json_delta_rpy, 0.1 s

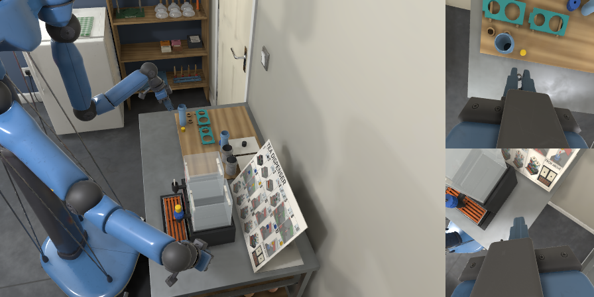R 684 -333 200, 24 52 -82, 91 -42 0, 0. L 372 432 166, 32 13 -94, 35 -94 -1, 12. Base. Camera 785 -861 1194, -8 71 -70, 99 14 3

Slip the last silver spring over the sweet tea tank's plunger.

{"left": {"position": {"x": 8.0, "y": -22.4, "z": 1.9}, "grip": 0.11}}
